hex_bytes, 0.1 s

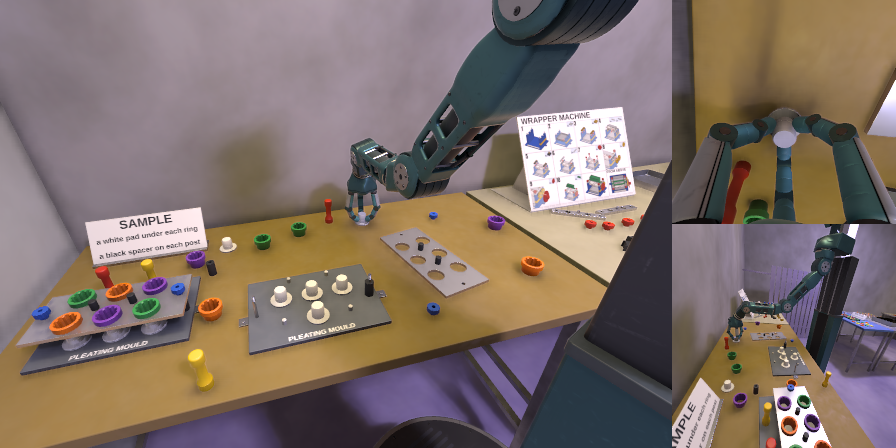R 68 485 912, 0 100 0, 2 0 -100, 22, tips 0 -19 152, 17 10 151, -16 9 152. Base. Camera 511, -2 49 87, 100 3 0

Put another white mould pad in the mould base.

7BB888759800800800F448008008007F27FF803800800800800800800
